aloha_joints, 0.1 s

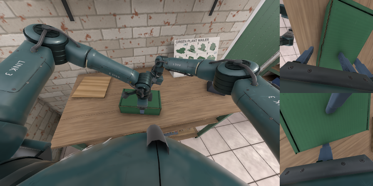R joints 87 4 -111 49 -60 65 33, 562 17 77, -9 30 -95, -7 95 31, 0. L joints 100 16 -118 107 -99 64 6, 421 37 87, 19 2 -98, 98 6 19, 82. Torso joints 458. Base. Head 8 48. Camera 108 11 534, 66 9 -74, 13 -99 0
[1.750, 0.285, -2.068, 1.864, -1.736, 1.115, 0.106, 0.75, 1.524, 0.066, -1.935, 0.858, -1.047, 1.132, 0.573, 0.00, 0.458, 0.000, 0.000, 0.000, 0.135, 0.835]

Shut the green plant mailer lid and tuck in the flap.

[1.738, 0.281, -2.074, 1.855, -1.743, 1.109, 0.105, 0.75, 1.524, 0.066, -1.935, 0.857, -1.047, 1.132, 0.573, 0.00, 0.458, 0.000, 0.000, 0.000, 0.135, 0.835]
